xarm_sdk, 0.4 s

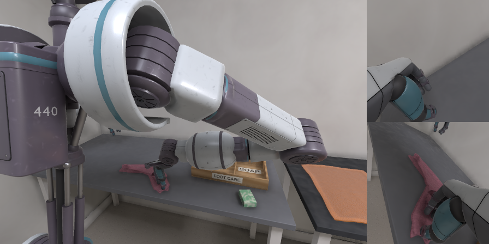R 365 -29 21, 1 0 -100, 74 67 0, 28, tips 21 33 154, 29 82 155, 6 82 154. L 701 496 138, 14 0 -99, -99 0 -14, 38, tips 22 -29 153, 30 -87 155, 6 -87 154. Base. Camera -280 -379 558, 91 31 -29, 31 -95 -4
right.set_servo_cartesian([365.2, -29.3, 21.1, 179.9, 0.3, 132.1])
right.set_gripper_position(199)
right.move_thumb(20.8, 33.4, 153.7)
right.move_index(29.4, 81.5, 154.6)
right.move_middle(5.9, 81.8, 154.4)
left.set_servo_cartesian([701.1, 496.2, 137.8, -171.8, 0.0, -89.8])
left.set_gripper_position(268)
left.move_thumb(21.6, -29.0, 153.4)
left.move_index(29.8, -86.9, 154.5)
left.move_middle(6.0, -86.9, 154.4)
base.move(0.0, 0.0, 0.0)

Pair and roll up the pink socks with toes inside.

right.set_servo_cartesian([367.3, -28.8, 16.2, 180.1, 0.4, 132.1])
right.set_gripper_position(86)
right.move_thumb(21.8, 42.1, 153.7)
right.move_index(29.3, 73.3, 154.7)
right.move_middle(5.9, 73.8, 154.4)
left.set_servo_cartesian([702.0, 496.2, 138.3, -171.8, 0.0, -89.8])
left.move_thumb(21.6, -29.1, 153.4)
left.move_middle(5.7, -86.6, 154.9)
base.move(-0.1, -0.1, 0.0)
